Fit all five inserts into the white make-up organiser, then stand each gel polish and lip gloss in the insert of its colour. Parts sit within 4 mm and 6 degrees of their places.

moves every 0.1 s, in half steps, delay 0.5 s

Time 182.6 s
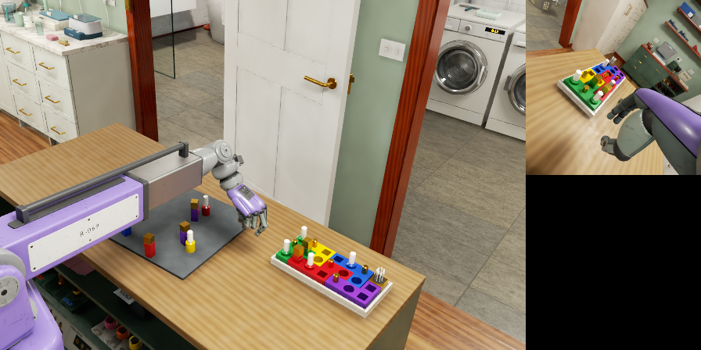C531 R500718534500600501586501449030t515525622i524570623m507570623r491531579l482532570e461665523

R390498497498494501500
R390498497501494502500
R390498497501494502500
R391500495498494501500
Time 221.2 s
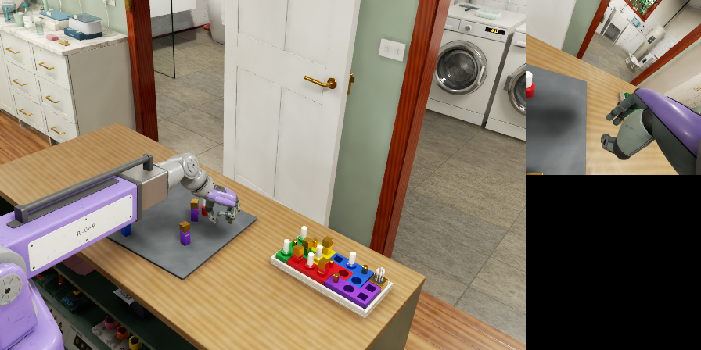C531 R479720546501600500591499541025t515528622i524567623m506567623r492531578l482532570e440667509

R396498514501482502500
R393498513501482502500
R392498512499482503500
R397500511499482503500
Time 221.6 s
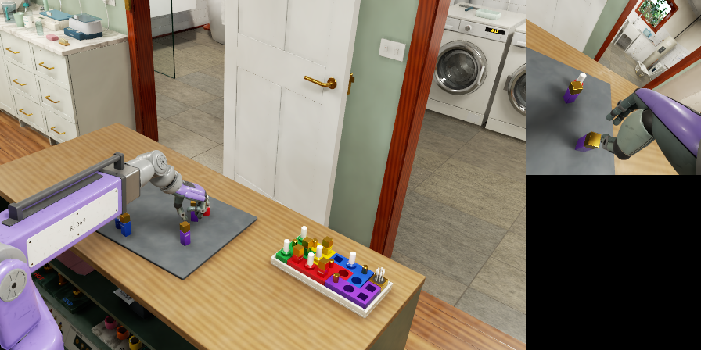C531 R457720549501600500585499553025t515528622i524567623m506567623r492531578l482532570e424667508

R404500511501484502500
R417498509501486502500
R441498506501490502500
R464498504501494502500
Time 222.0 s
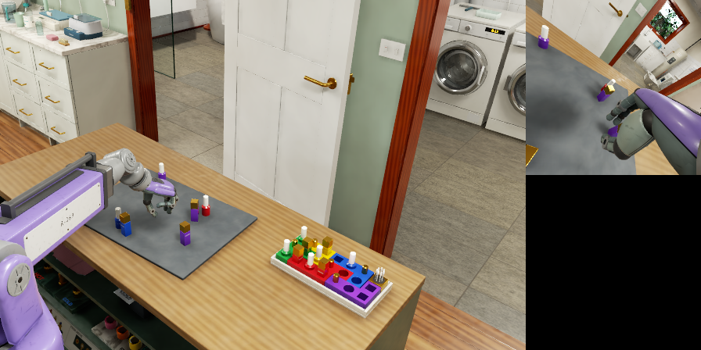C531 R434720553501600500577499563025t515528622i524567623m506567623r492531578l482532570e407667507

R484498501
hold
hold
hold
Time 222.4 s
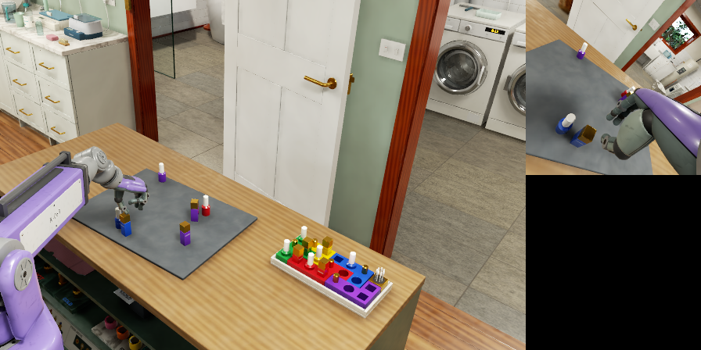C531 R415721555501600500570499571025t515528622i524567623m506567623r492531578l482532570e395667507

hold
hold
R504500499
hold
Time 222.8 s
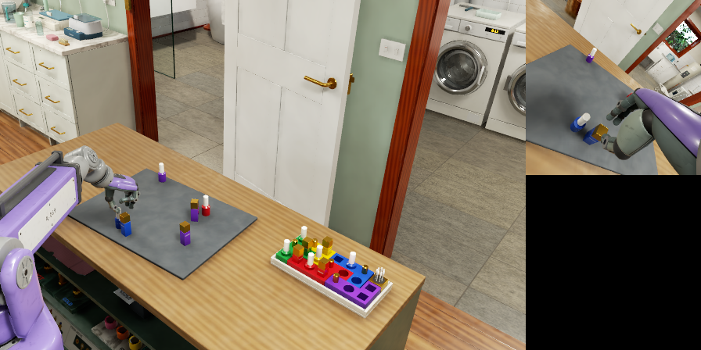C531 R412721555500600501569499573025t515528622i524567623m506567623r492531578l482532570e394667507

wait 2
R499510498498500501500t500497500i500503500m500503500
R499524498
R499538498m500502500
R499546498
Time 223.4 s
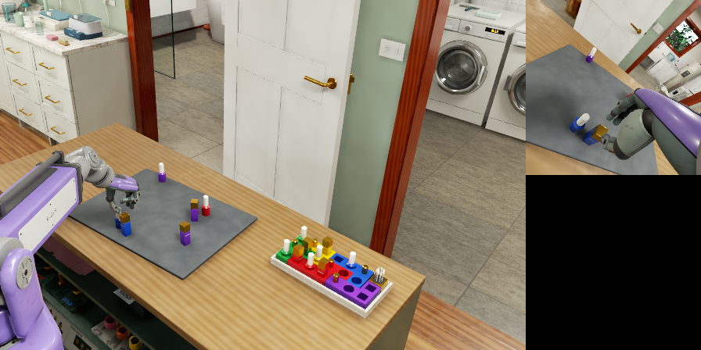C531 R412721556500600501569499573025t515528622i524567623m506567623r492531578l482532570e394667507

R499538498500498500500
R502526499
R502512499
hold
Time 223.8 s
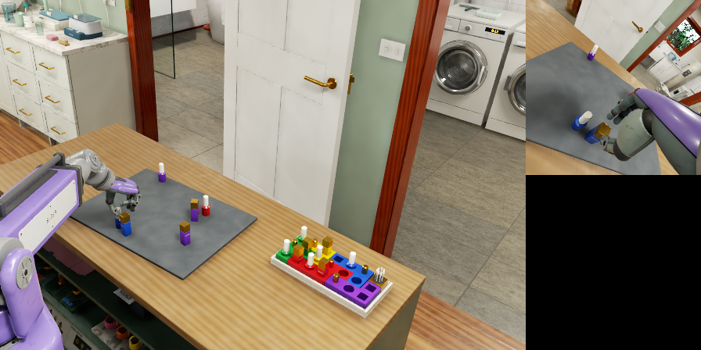C531 R412726556500600500569500573030t515525622i524569623m506570623r492531578l482532570e394671508

R501498497
hold
hold
Rt500504500i500496500m500496500
